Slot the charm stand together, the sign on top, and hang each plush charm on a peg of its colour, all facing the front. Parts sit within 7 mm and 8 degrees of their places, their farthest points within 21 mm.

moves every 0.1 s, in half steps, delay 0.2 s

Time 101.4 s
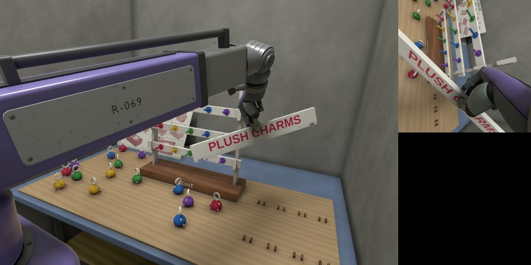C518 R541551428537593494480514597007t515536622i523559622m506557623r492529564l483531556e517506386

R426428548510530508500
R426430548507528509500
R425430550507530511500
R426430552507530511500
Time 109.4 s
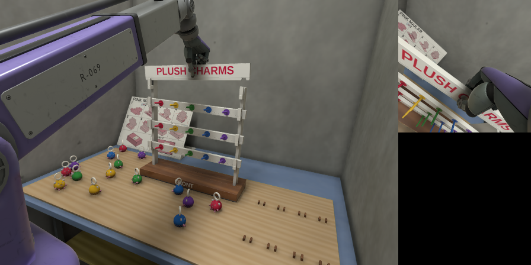C518 R495517474506600501543496590007t514535622i522557622m507557624r492529564l483531556e476477424

hold
hold
hold
hold
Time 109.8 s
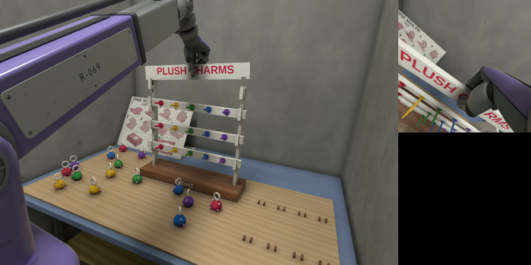C518 R495517474507600501544496590007t514535622i522557622m507557624r492529564l483531556e475476425

hold
R503496497500502500500
R504496495
R504496495502504501500
R502496494502504501500
R501498496
Ri500498499m498491495
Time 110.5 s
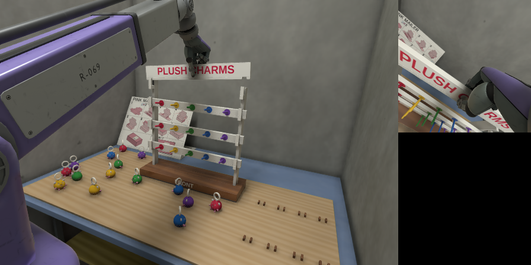C518 R496517474506600501546496589007t514535622i522557622m507557624r492529564l483531556e475476424

hold
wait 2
R501496496500504500500
hold
R501496496500504500500
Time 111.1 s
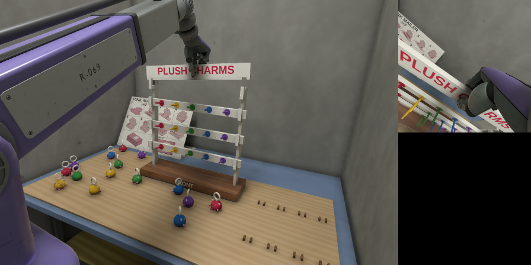C518 R496517474506600501546496589007t514535622i522557622m506557623r492529564l483531556e475477424

hold
hold
hold
hold
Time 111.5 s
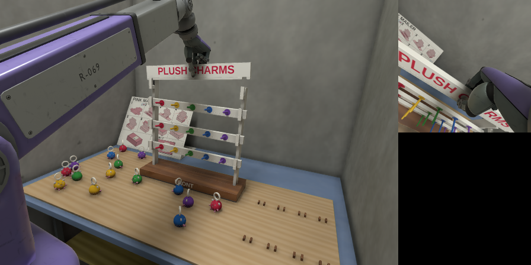C518 R496517474506600501549496587007t514535622i522557622m506558623r492529564l483531556e475476425

R504496495
R504496495500502500500
hold
R501496496500502500500
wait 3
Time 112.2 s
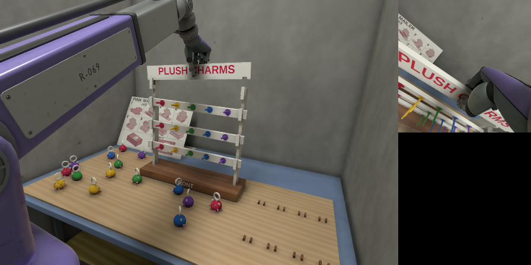C518 R496517473506600500550496587007t514535622i522557622m506558623r492529564l483531556e475476425

R501498496
R501498496500502500500
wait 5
R502496494
R502496494502502501500
hold
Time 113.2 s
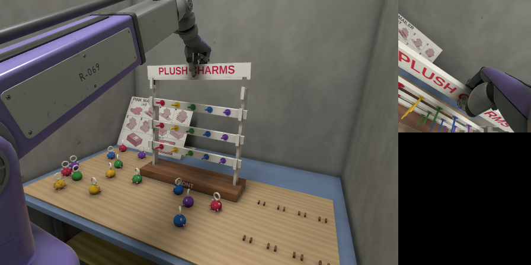C518 R496517473506600500550497586007t514535622i522557622m506558623r492529564l483531556e475476425

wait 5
R501498496
hold
hold
R501496496
hold
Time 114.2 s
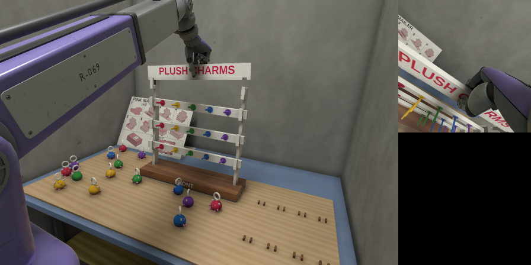C518 R496517473506600501551496586007t514535622i522557622m506558623r492529564l483531556e475476424

hold
R501496496
R502496494500500500500t503515494i500498500
hold
R501496496
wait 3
R501496496500498500500
hold
hold
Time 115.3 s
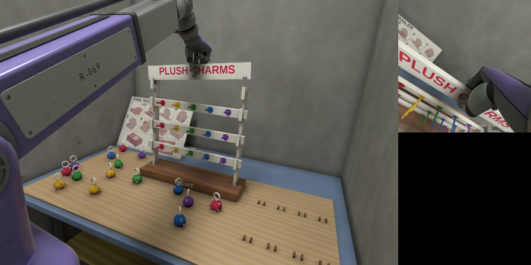C518 R497517473506600501550496586007t514535622i523558622m506558623r492529564l483531556e475476424

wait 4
R503502497
R505508498500498500500
R505512498
R503512497
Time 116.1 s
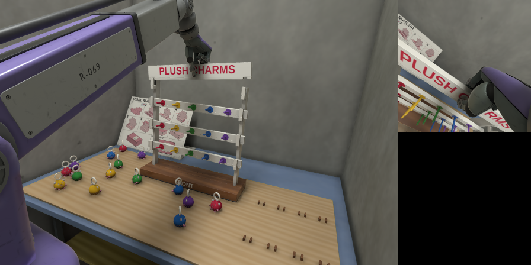C518 R497517473506600501550496587007t514535622i523558622m506558623r492529564l483531556e475476424

hold
hold
hold
R501498498
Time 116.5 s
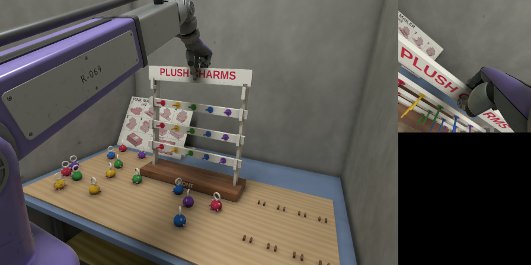C518 R497520473506600501549496587007t514536622i523558622m506558623r492529564l483531556e476479424

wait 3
R501500498500498500500
R500502500
R500504500
R501506498
R501506496
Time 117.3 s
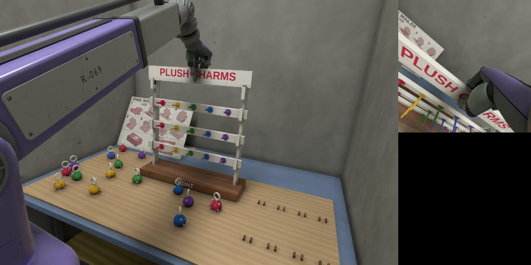C518 R497521473506600500548497588007t514536622i523558622m506558623r492529564l483531556e476480424

R501506496
hold
hold
hold
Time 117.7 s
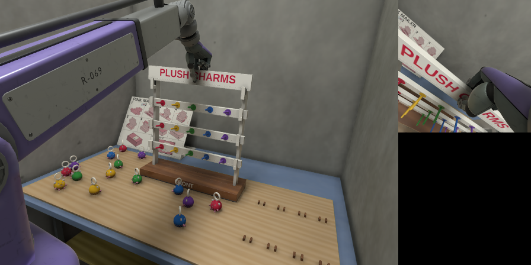C518 R497522473506600501548496588007t514536622i523558622m506558623r492529564l483531556e476481424

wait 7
R501498496
R502496494500498500500
R500496494
R500496494502498501500
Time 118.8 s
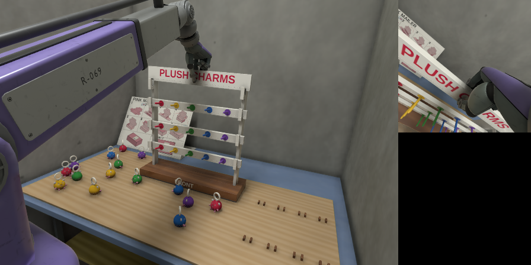C518 R497522473506600500548497588007t515536622i523558622m506558623r492529564l483531556e476481424

R498496493500498500500
R498496493500496500500
R498496493t501514495
R500496494500498500500
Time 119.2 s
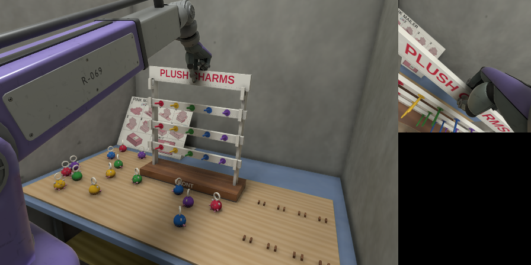C518 R497522473506600501546497589007t515536622i523559622m506558623r492529564l483531556e476481423

hold
hold
hold
hold
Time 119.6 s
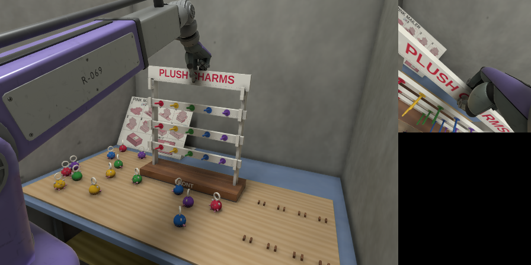C518 R496522472506600501545497589007t515536622i523559622m506558623r492529564l483531556e476481423

hold
R499496496500498500500
R500494494
R500494494502498501500
R500496494502496501500
R500498494
R500498494500498500500
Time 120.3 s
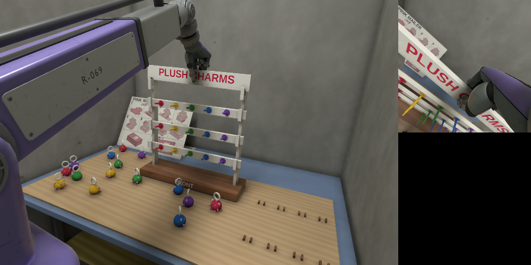C518 R496522472506600501543496590007t515536622i523559622m506558623r492529564l483531556e477480422

R498496493500498500500
R498496495500496500500t500513495i500496499
R499496496
hold
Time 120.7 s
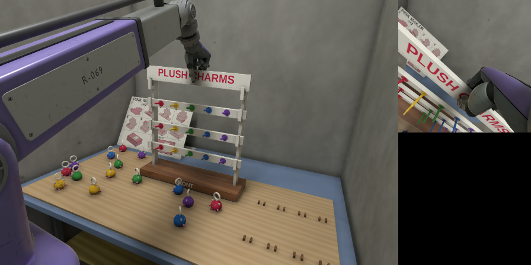C518 R496522471506600501541496591007t515536622i523559622m506558623r492529564l483531556e477480421

hold
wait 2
R501502498
R501504498
R501506498
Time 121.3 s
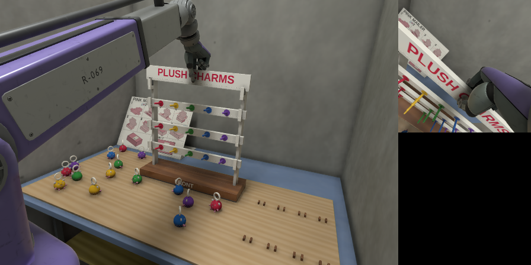C518 R496522471506600501540496591007t515536622i524559622m506558623r492529564l483531556e477481421

R501508496
R501510496
R501512498
hold
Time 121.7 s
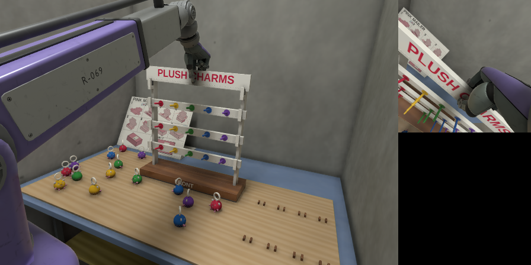C518 R496523471506600501540496591007t514536622i524559622m506558623r492529564l483531556e477482421

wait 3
R501506496500500500500
hold
R501504498
hold
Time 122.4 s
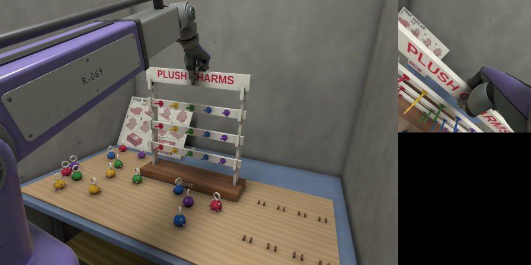C518 R496523471506600502540496592007t514536622i524559622m506557623r492529564l483531556e477482421

Rt502518492i499493498m500489495r500501500l501500502
Rt504531483i497486495m499482491l501500503
Rt507542472i496478491m498475486
Rt507542471l501500501
Rm498475485
R503508499r500500498l501500500
R503510499497500501500
R503512499497500503500
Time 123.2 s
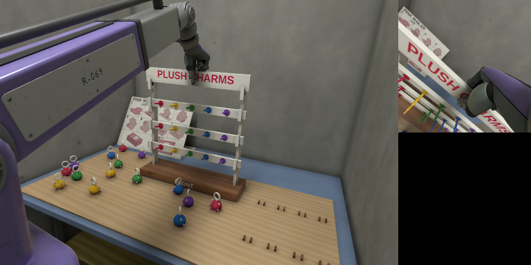C518 R496524471507600502540496592005t514537621i523558622m506557623r492530564l483531557e476482421

R502514501497500503500
R502516501497502503500
R501516498
R501514498497500503500
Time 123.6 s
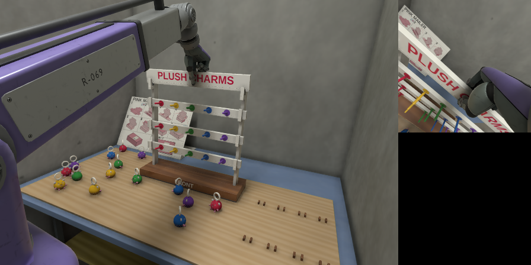C518 R496525471506600500540498592005t514537621i523558622m506557623r493529564l483531557e477483422

hold
R503514499497500501500
R503514499
hold
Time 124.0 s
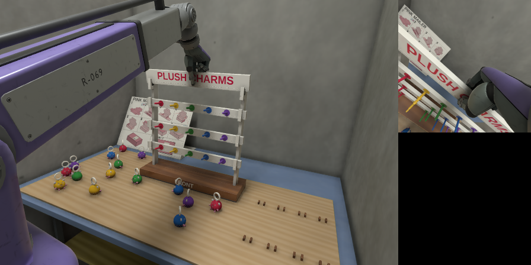C518 R496525471505600499540499591005t514537621i523557622m506556623r493529564l483531557e477483423

hold
R501510498
R501504498497502501500
R501500498499504502500
R501498498499504502500
R501498496t509542471
R499496496500502500500
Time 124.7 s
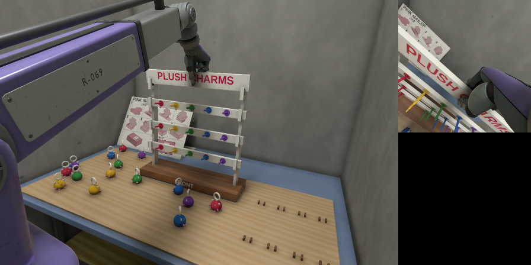C518 R496525471505600499542499591005t514537621i523557622m506557623r493529564l483531557e477482423

R499496496500502500500
R499496496500502500500
hold
R499494496500504500500
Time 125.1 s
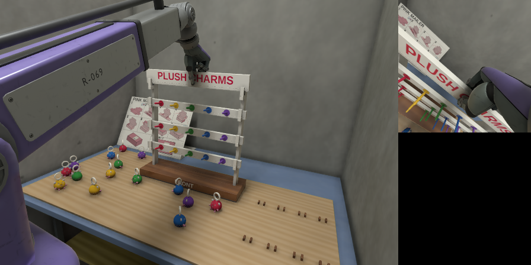C518 R495524471505600498543499590005t514537621i523557622m506557623r493529564l483531557e477482423

hold
hold
hold
hold
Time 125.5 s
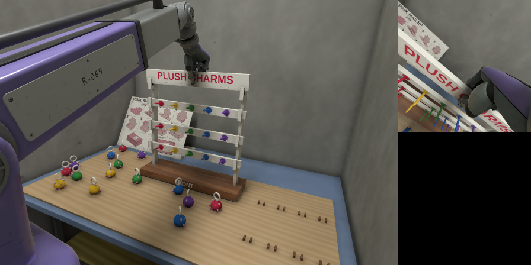C518 R495524471505600498545499590005t514537621i523557622m506557623r493529564l483531557e476482423

hold
R501502496499500502500
R501506496
R501508496
R501506496497500501500
R501506496
R501508498
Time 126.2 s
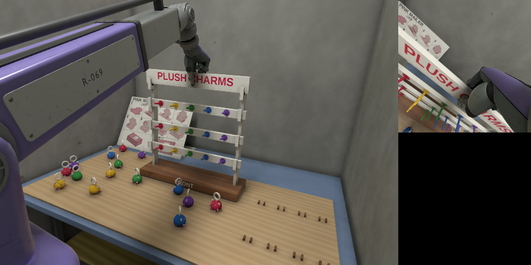C518 R495525471504600498544500590005t514537621i523557622m506557623r493529564l483531557e476483423

R501508498
R503510497497502501500
R503510497
hold
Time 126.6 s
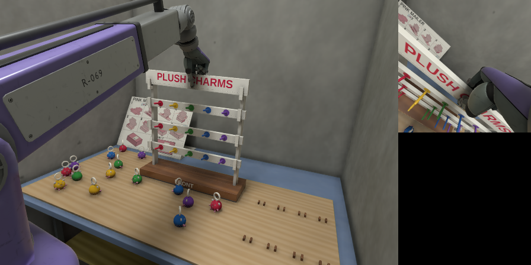C518 R495527471504600497544501590005t514537621i523557622m506557623r493529564l483531557e476484424

hold
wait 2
R505502498500498500500
R504502499
R506504502498496499500
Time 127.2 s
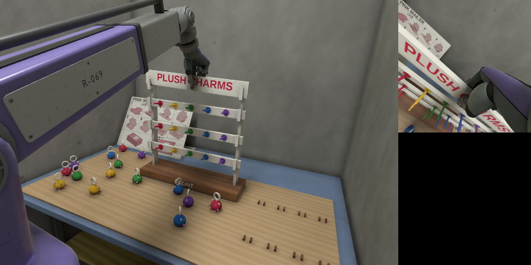C518 R495528471503600496544502590005t514537621i523557622m506557623r493529564l483531557e477484424

R505504504
R505504504499496502500
R503506503499496502500
R504508501
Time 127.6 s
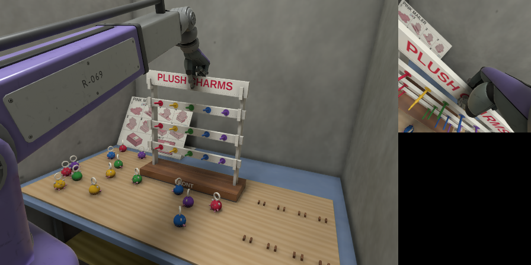C518 R495528472504600495542503591005t515537621i523557622m506557623r493529564l483531557e477484425

R506510502498498499500
R506512500
R507516498
R507520498
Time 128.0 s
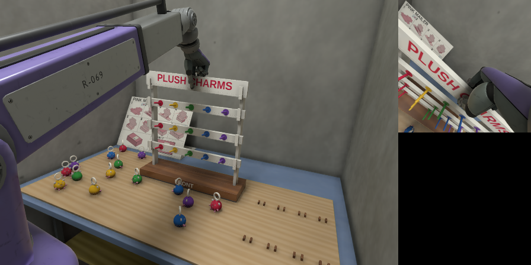C518 R495528473503600495540503592005t515537621i523558622m506557623r493529564l483531557e478484426

R507520498
R508518496
hold
hold
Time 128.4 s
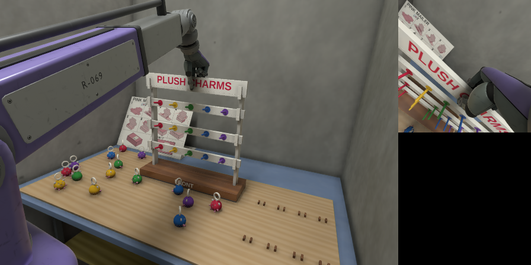C518 R495529474503600495539503592005t516537621i523558622m506557623r493529563l483531557e478486427

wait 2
R510510497
R510506497
R510502497
R507498498
R505498498
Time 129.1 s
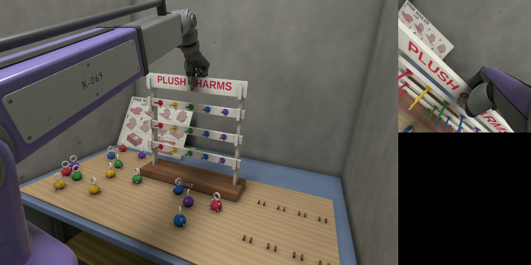C518 R495529474503600495539504592005t516537621i523558622m506557623r493529563l483531557e478485427

hold
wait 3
R503506497
R503512497
R504516495
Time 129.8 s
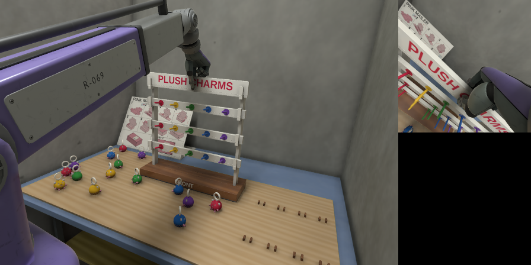C518 R496529474503600495540504592005t516537621i523558622m506557623r493529564l483531557e478485427

R508518494
R513520494
R515520495
hold
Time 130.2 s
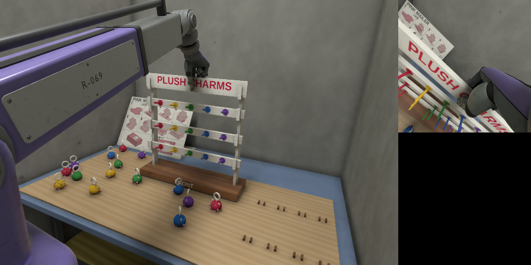C518 R495530473504600495539503592005t516537621i523558622m506557623r493529563l483531557e478486427

hold
R509514499
R507508498
R504502499
R503496499
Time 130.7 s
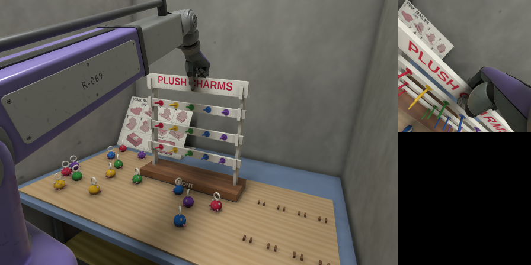C518 R496530473504600495539503592005t516537621i523558622m506557623r493529563l483531557e479486427

hold
hold
hold
hold
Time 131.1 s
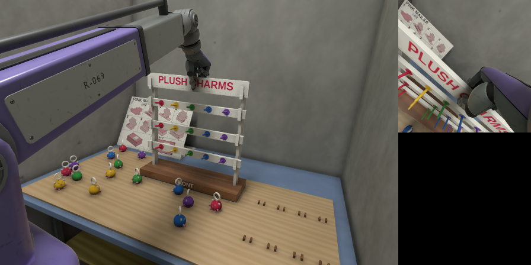C518 R496529474503600494540504592005t516537621i523558622m506557623r493529563l483531557e479485427

hold
Rt503524489i498489497m499487494l501500500
Rt501500500i501500500m501500500r500500501l500500499
Rt500499500i500501500m500501500r500500501l500500501
Rr500500499l500500501
Rt500501499i500501500m499501499r500500499
Rt500500499i500501500r500500499
Rt500496499i500507500m500505499r500500501
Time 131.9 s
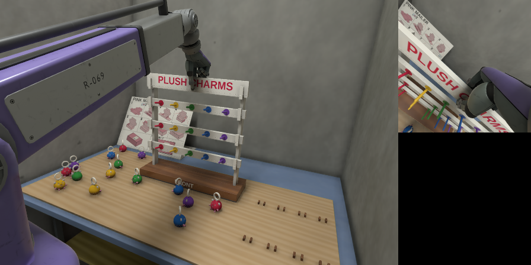C518 R496529474503600494540504592010t516534622i523560622m506559623r493529564l483531557e479485427

Rt499492500i500510501m500508500r499500503l500501504
Rt499490500i500511500m500509500r499501510l500501506
Rt499494501i501506500l500501510
Rt500498501l500500506
Ri501499500r500500505l500501506
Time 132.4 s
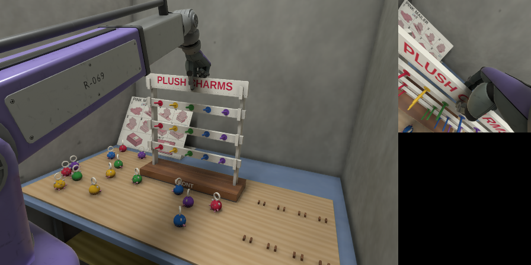C518 R496529474503600494540504592028t515526621i523570623m506567623r492530570l482532561e479485427

R499490497t500501500i500498500r499501504l500501502
R499476497r499501505l500501502
R499454497l500500502
R499432497r500501501l500500503
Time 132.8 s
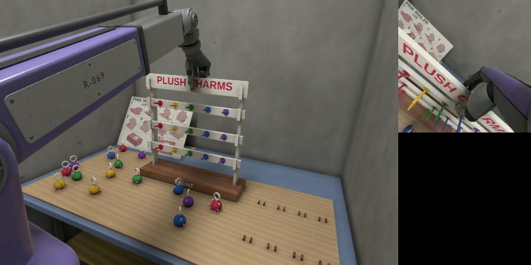C518 R496528474503600494540504592029t515525622i524570623m506569623r491530576l482532567e478483427

R496426499l500500503
R496442499500498500500
R499462497
R501484496
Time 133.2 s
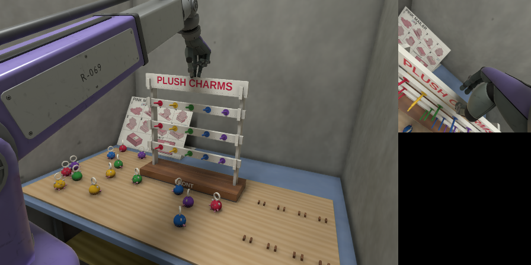C518 R495517474503600494540504592028t515526622i524569623m506569623r491532579l482532570e478474427

R501494496
hold
hold
B500504500
B499514500
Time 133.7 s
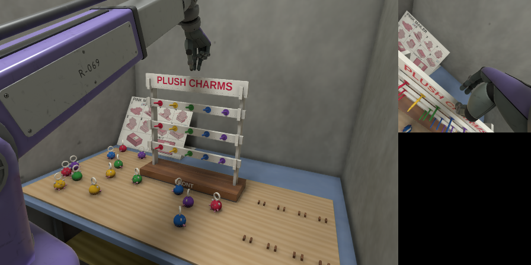C518 R495512474503600494539504592028t515526622i524569623m506569623r491532579l482532570e478470428

R498498499 B498529500
B497542500
B496551500
B495555501
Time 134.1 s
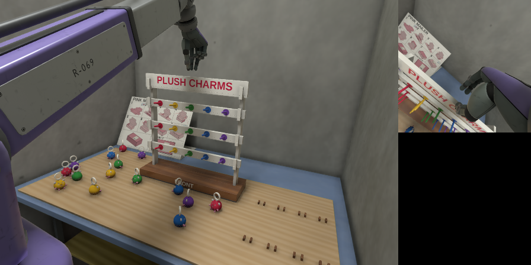C518 R490512476503600495539504592028t515526622i524569623m506569623r491532579l482532570e473470430

B495555501
B496551500
B497542500
B498530500
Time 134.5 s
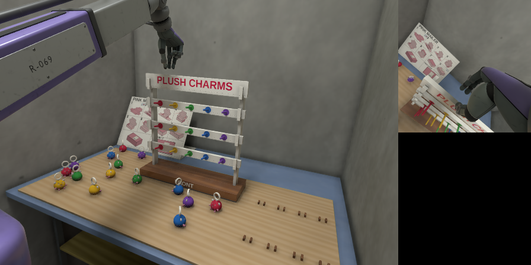C518 R465512488503600494539504592028t515526622i524569623m506569623r491532579l482532570e446470443

B499514500
hold
hold
hold
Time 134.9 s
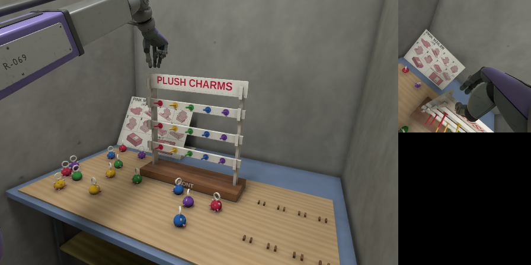C518 R455512493504600494539504592028t515526622i524569623m506569623r491532579l482532570e439470446

hold
hold
hold
R513498488504500499500t500499500i500501500m500501500
